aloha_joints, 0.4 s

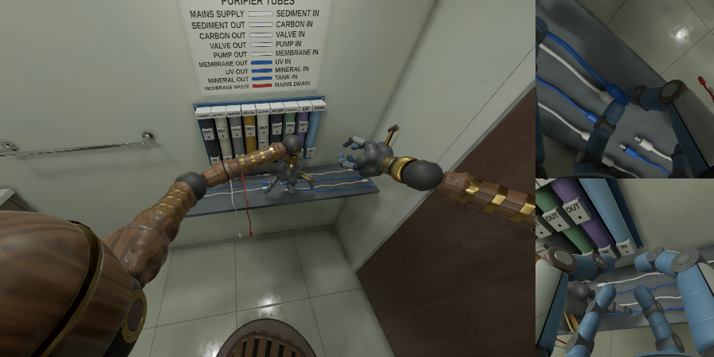R joints 64 90 -97 125 28 -32 -137, 777 -141 1159, 78 51 -36, -8 -49 -87, 40, tips 0 -30 179, 30 0 179, 0 30 179, -29 0 179. L joints 28 64 -77 88 61 -96 74, 752 74 898, 7 -4 -100, -94 -34 -6, 7, tips 0 13 178, 116 0 177, 0 -14 178, -124 0 174. Torso joints 338. Base. Head 15 44. Camera 118 19 1586, 69 19 -70, 26 -97 0
[0.491, 1.117, -1.350, 1.535, 1.059, -1.677, 1.294, 0.04, 0.000, 0.013, 0.178, 0.116, 0.000, 0.177, 0.000, -0.014, 0.178, -0.124, 0.000, 0.174, 1.109, 1.564, -1.691, 2.175, 0.488, -0.552, -2.393, 0.21, 0.000, -0.030, 0.179, 0.030, 0.000, 0.179, 0.000, 0.030, 0.179, -0.029, 0.000, 0.179, 0.338, 0.000, 0.000, 0.000, 0.263, 0.766]

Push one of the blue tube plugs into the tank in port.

[0.679, 1.090, -1.365, 1.842, 0.973, -1.506, 1.115, 0.00, 0.000, -0.005, 0.166, 0.116, 0.000, 0.177, 0.000, 0.013, 0.160, -0.129, 0.000, 0.171, 1.109, 1.565, -1.690, 2.175, 0.489, -0.553, -2.393, 0.21, 0.000, -0.030, 0.179, 0.031, 0.000, 0.179, 0.000, 0.031, 0.179, -0.029, 0.000, 0.179, 0.337, 0.000, 0.000, 0.000, 0.261, 0.767]
